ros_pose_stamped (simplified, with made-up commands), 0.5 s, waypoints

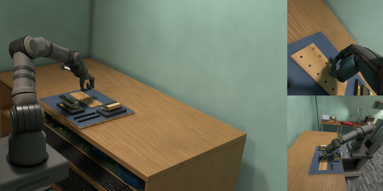R 521 283 48, 0 0 -100, 100 8 0, 0, tips 15 32 90, 16 45 92, 6 37 58. Base. Camera -618 -1243 843, 65 66 -38, 73 -67 10
pose: {position: {x: 0.5209, y: 0.2832, z: 0.0484}, orientation: {x: 0.677, y: 0.736, z: 0.002, w: 0.001}}
gripper: {position: 0.0000}
thumb: {thumb_x: 0.0148, thumb_y: 0.0322, thumb_z: 0.0903}
index: {index_x: 0.0162, index_y: 0.0449, index_z: 0.0917}
middle: {middle_x: 0.0057, middle_y: 0.0368, middle_z: 0.0576}
base: {forward: 0.0000, left: 0.0000, turn_left: 0.000}

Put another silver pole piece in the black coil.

pose: {position: {x: 0.4339, y: 0.2432, z: 0.0753}, orientation: {x: 0.677, y: 0.736, z: 0.000, w: 0.001}}
thumb: {thumb_x: 0.0152, thumb_y: 0.0339, thumb_z: 0.0897}
index: {index_x: 0.0166, index_y: 0.0423, index_z: 0.0902}
middle: {middle_x: 0.0057, middle_y: 0.0368, middle_z: 0.0575}
base: {forward: 0.0000, left: -0.0001, turn_left: 0.000}
